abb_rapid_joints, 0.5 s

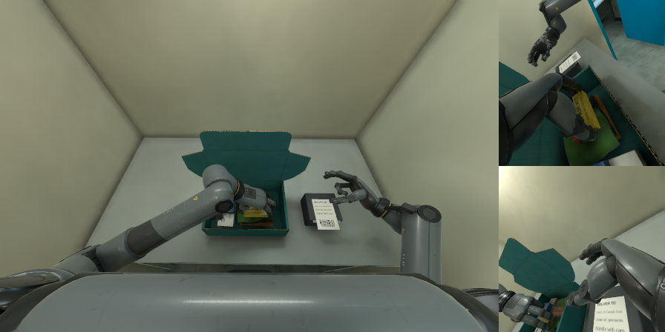R joints -25 13 27 118 101 -73 8, 396 -280 173, 10 98 -17, 99 -10 -1, 80, tips 17 -2 124, 28 95 125, 6 95 125, -13 40 66. L joints 11 35 -50 129 49 -69 -26, 340 -23 92, 0 -4 -100, 1 100 -4, 84, tips 16 2 124, 28 -98 125, 6 -99 125, -13 -42 57. Torso joints 753. Base. Head 0 54. Camera 123 -1 678, 58 0 -81, 0 -100 0
T_ROB_R: MoveAbsJ [-25.2,12.6,27.3,117.6,101.5,-73.1,8.0], vmax, fine, tool0;
T_ROB_R: g_MoveTo 79.9;
T_ROB_R: Set_thumb [16.8,-1.5,123.7];
T_ROB_R: Set_index [28.0,94.8,124.9];
T_ROB_R: Set_middle [5.6,95.0,125.1];
T_ROB_R: Set_ring [-13.1,40.5,66.5];
T_ROB_L: MoveAbsJ [11.2,35.2,-50.2,129.2,48.7,-69.0,-26.1], vmax, fine, tool0;
T_ROB_L: g_MoveTo 83.8;
T_ROB_L: Set_thumb [16.3,1.9,123.6];
T_ROB_L: Set_index [28.3,-98.2,124.9];
T_ROB_L: Set_middle [5.6,-98.6,124.7];
T_ROB_L: Set_ring [-13.5,-41.9,56.9];
Set_torso [752.8];
Set_base [0.0,0.0,0.0];
Set_head [0.1,54.4];

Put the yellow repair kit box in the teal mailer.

T_ROB_R: MoveAbsJ [-25.1,12.7,27.3,117.6,101.5,-73.1,8.0], vmax, fine, tool0;
T_ROB_R: g_MoveTo 80.0;
T_ROB_R: Set_thumb [17.0,-1.5,123.7];
T_ROB_R: Set_index [27.6,95.0,124.9];
T_ROB_R: Set_middle [5.6,95.2,125.0];
T_ROB_R: Set_ring [-13.3,40.4,66.2];
T_ROB_L: MoveAbsJ [10.9,35.3,-50.4,127.9,48.8,-67.7,-27.3], vmax, fine, tool0;
T_ROB_L: g_MoveTo 68.8;
T_ROB_L: Set_thumb [17.8,-18.0,124.6];
T_ROB_L: Set_index [27.3,-88.3,126.3];
T_ROB_L: Set_middle [5.6,-89.0,124.8];
T_ROB_L: Set_ring [-13.3,-41.6,57.1];
